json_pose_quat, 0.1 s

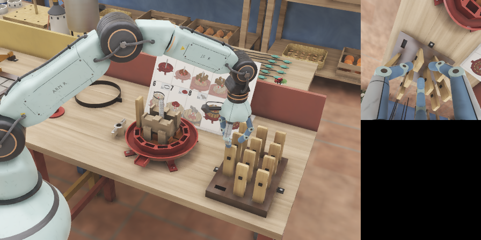R 416 -466 174, 0 1 -100, 100 -2 0, 38, tips 0 -27 146, 23 14 146, -23 13 147. Base. Camera -554 -740 946, 74 35 -58, 43 -90 2
{"arm": {"position": [0.416, -0.466, 0.174], "rotation": [0.002, -0.713, -0.701, -0.002], "gripper": 0.038, "thumb": [0.000, -0.027, 0.146], "index": [0.023, 0.014, 0.146], "middle": [-0.023, 0.013, 0.147]}, "base": [0.000, 0.000, 0.000]}

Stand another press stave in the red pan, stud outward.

{"arm": {"position": [0.417, -0.469, 0.153], "rotation": [0.000, -0.708, -0.706, -0.001], "index": [0.023, 0.014, 0.147], "middle": [-0.023, 0.013, 0.146]}}
